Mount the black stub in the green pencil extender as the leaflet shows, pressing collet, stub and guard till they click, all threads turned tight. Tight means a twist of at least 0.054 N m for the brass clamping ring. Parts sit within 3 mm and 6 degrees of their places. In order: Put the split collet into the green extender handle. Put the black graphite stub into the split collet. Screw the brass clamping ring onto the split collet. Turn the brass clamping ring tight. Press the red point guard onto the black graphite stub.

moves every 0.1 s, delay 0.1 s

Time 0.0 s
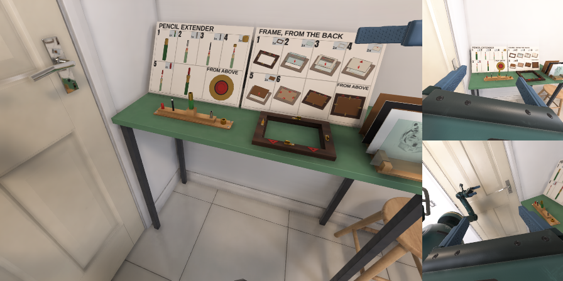C539 R545517316403507523524518595110e603583275 L411518316547507588586519453110e380589262

hold
B505499495
B517496482
B533493466
B544490454
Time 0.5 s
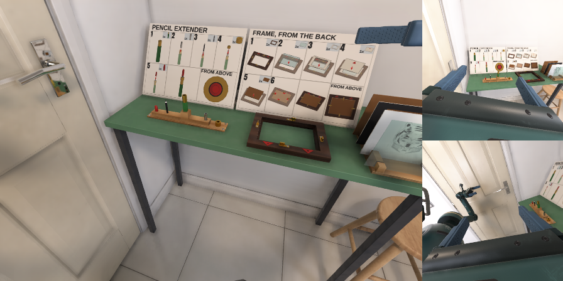C537 R549510318403507524525518595110e606576276 L415511319548506588586519452110e383582263

B548489450
B544489455
B533492465
B518496481
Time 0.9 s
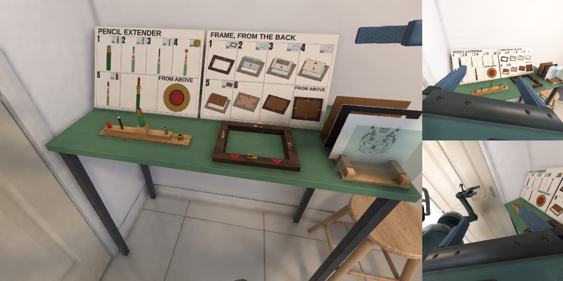C539 R550512316404507526527519594110e605577272 L416512321550507586584519450110e381583265

hold
hold
hold
hold
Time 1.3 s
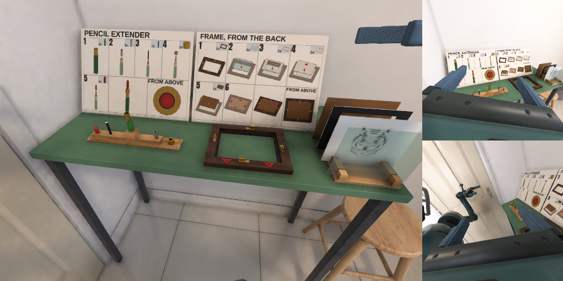C538 R548512315403507523524518595110e606578274 L414513315547507588586519453110e382584262

hold
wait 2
L501501502499500500500
L502502505498501499500
L504502507497501498500e502499506
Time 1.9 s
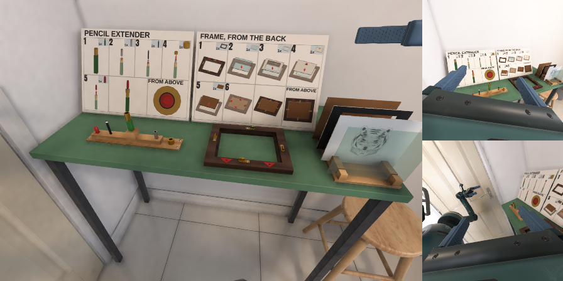C538 R548512315403507523524518595110e605578274 L414513316547507588586519452110e382584262

L506504510496502497500e503499509
L508505513495502497500e503499509
L509506516494502496500e503498510
L511507518493502496500e503497511
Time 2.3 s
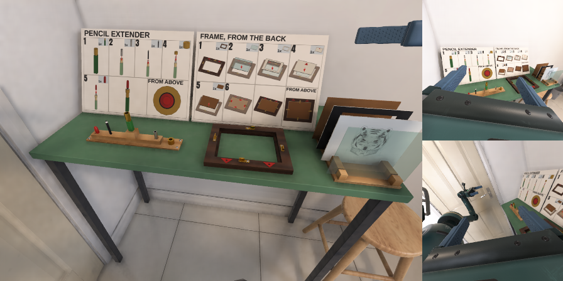C538 R548512315403507523524518595110e605578274 L417515320550510586585513449110e383583265

L514508520491503496500e503496513
L516509521490503496500e503495514
L519511522489502496500e504495515
L521513524489502497500e505494516
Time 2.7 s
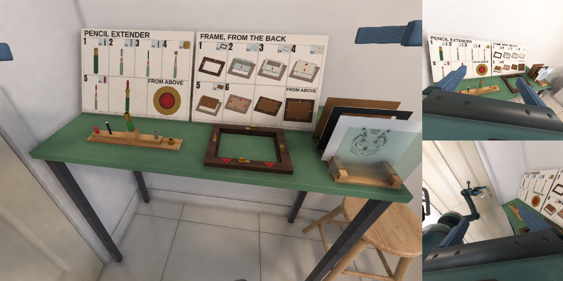C538 R548512315403507523524518595110e605578274 L423518329554518582583500445110e384582271

L523514524488502498500e506493517
L525516524487501498500e506492517
L526517524487500499500e506491517
L527519523487500501500e505489517
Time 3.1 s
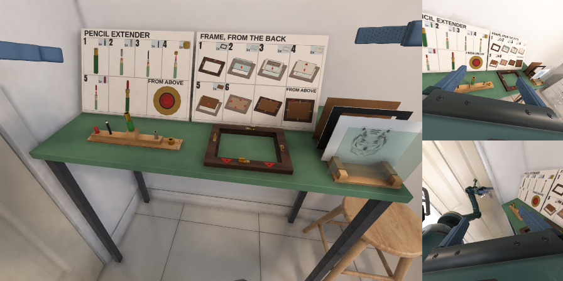C538 R548512315403507523524518595110e605578274 L433524339557531576582487444110e387579278

L528520522487499502500e506489517
L528522521487498502500e507489517
L526523520488497503500e506489515
L524524518489496505500e506488515
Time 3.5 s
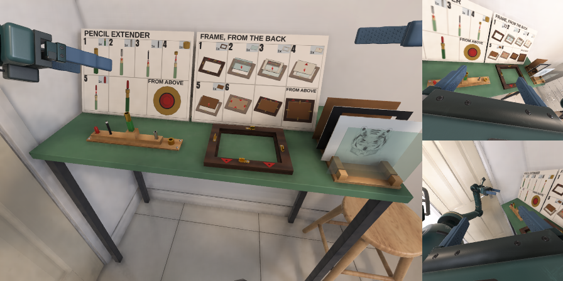C538 R548512315403507523524518595110e605578274 L445533349555547569583478449110e389574286

L522524516489496506500e505485514
L520525515490495506500e506486513
L517525514491494507500e506487512
L514524513492493507500e505486511
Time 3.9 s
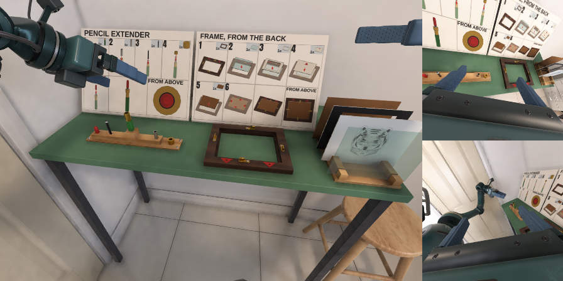C538 R548512315403507523524518595110e605578274 L455544357546562563588478458110e392568292

L509523512493493507500e502486508
L506522511494493508500e503487508
L504520509495493508500e504488508
L503518508497493507500e503488506
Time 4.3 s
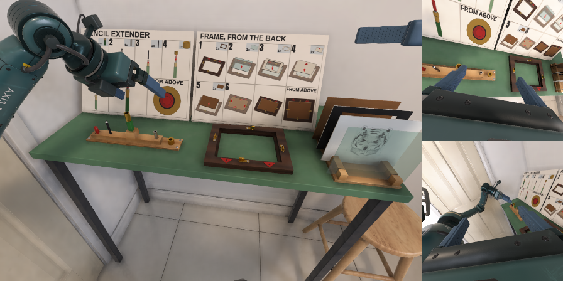C538 R548512315403507523524518595110e605578274 L459554362531574560594484470110e394562296

L500516508498493507500e502489505
L498514507498494506500e502491504
L498512506498495505500e501492503
L497510505499496505500e502493503
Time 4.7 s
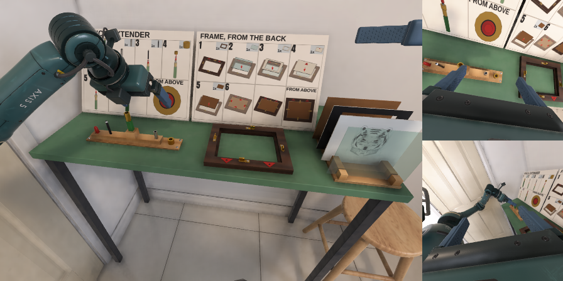C538 R548512315403507523524518595110e605578274 L460562366517579559598494481110e395557299

L497508503499496504500e501495502
L498505502499497503500e501496502
L499503502500498502500e500496501
Le500500500
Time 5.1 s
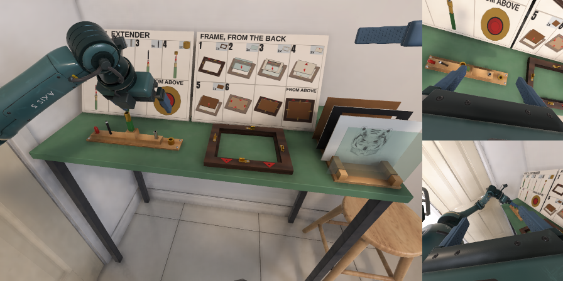C538 R548512315403507523524518595110e605578274 L458565367509581559599499487110e396554300

hold
hold
L500500500
L500500500500500500460
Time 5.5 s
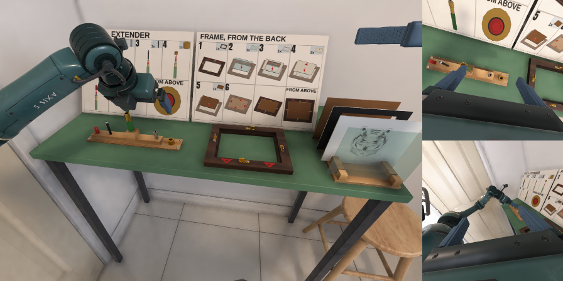C538 R548513315403507523524518595110e605578274 L458566368508580559599500487110e396554300

L500502500500500500460
L500506500500500500460
L500510502500500500460
L500514503500500500460
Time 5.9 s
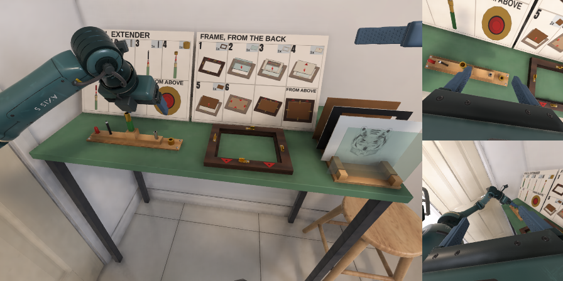C538 R548513315403507523524518595110e605578274 L458568368508580559599500487085e396555300

L501518504500500500460
L501520505500500500460
L501522506500501500461
L502522506
